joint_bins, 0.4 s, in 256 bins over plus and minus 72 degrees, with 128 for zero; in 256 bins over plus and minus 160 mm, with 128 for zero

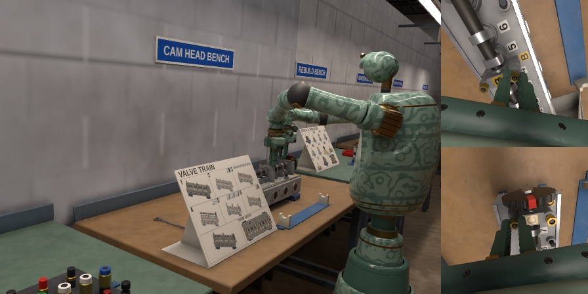R joints 85 32 -81 98 -137 116 128, 480 -132 193, 0 0 -100, -98 20 0, 13. L joints 112 18 -118 93 -97 80 -97, 480 76 193, 0 0 -100, -62 78 -1, 13. Torso joints 369. Base. Camera 120 1770 534, 33 -93 -16, -94 -35 6

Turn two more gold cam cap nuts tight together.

128 128 128 129 127 128 131 53 128 128 128 128 128 128 127 53 128 128 128 128
